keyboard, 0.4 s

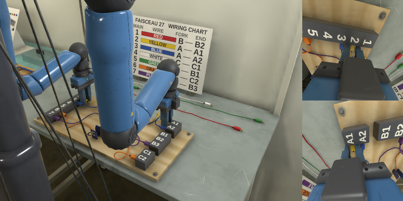R 57 639 870, 0 100 0, -54 0 -84, 20. L -291 640 1039, 0 100 0, 54 0 84, 20. Base. Camera 1534, 0 53 85, 100 0 0

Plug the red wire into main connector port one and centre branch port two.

R> r9 L> r10
